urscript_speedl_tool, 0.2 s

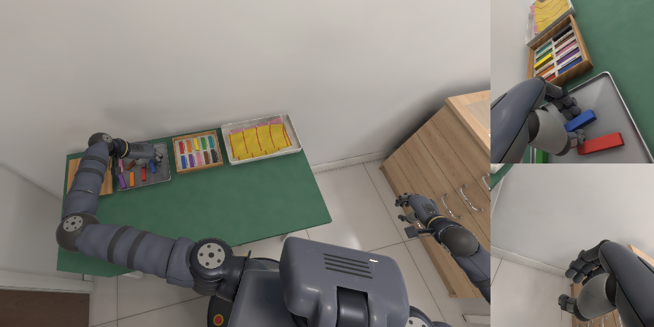R 552 813 268, 1 99 17, 5 -17 98, 25, tips 15 27 125, 21 67 125, 4 67 125, -12 67 121, -28 69 109. L -338 904 472, 0 100 0, -92 0 -39, 20, tips 15 -29 125, 23 -65 125, 6 -64 125, -10 -40 66, -22 -39 60. Base. Camera 924, 3 88 47, 100 -3 0

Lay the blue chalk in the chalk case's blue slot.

speedl(in_tool([0.000, 0.000, 0.000, 0.00, 0.00, 0.00]), a=5) # right
rq_move(189) # right
set_thumb([0.000, 0.000, 0.000]) # right
set_index([0.000, 0.000, 0.000]) # right
set_middle([0.000, 0.000, 0.000]) # right
set_ring([0.000, 0.000, 0.000]) # right
set_little([0.000, 0.000, 0.000]) # right
speedl(in_tool([0.000, 0.000, 0.000, 0.00, 0.00, 0.00]), a=5) # left
rq_move(219) # left
set_thumb([-0.001, -0.030, 0.000]) # left
set_index([0.000, 0.016, 0.000]) # left
set_middle([0.000, 0.024, 0.000]) # left
set_ring([0.000, 0.000, 0.000]) # left
set_little([0.000, 0.000, 0.000]) # left
set_base([0.000, 0.000, 0.00])
